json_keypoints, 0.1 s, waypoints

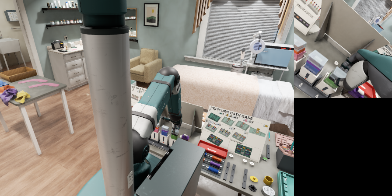R 170 -615 182, 8 1 -100, 4 -100 0, 20, tips 16 29 124, 21 63 125, 5 64 125. Base. Camera -213 315 958, 50 -73 -46, -82 -57 1
{"arm": {"points": [160.0, -616.1, 301.9, 168.9, -595.4, 182.3, 170.4, -635.3, 182.2], "thumb": [15.9, 28.6, 123.9], "index": [21.1, 63.2, 125.4], "middle": [4.6, 63.9, 124.8]}, "base": [0.0, 0.0, 0.000]}

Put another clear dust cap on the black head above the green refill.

{"arm": {"points": [159.9, -616.2, 301.6, 169.0, -602.7, 182.1, 170.0, -628.0, 182.0], "thumb": [17.0, 37.6, 121.9], "index": [21.2, 57.2, 123.4], "middle": [4.6, 60.9, 123.8]}, "base": [0.2, 0.0, -0.001]}
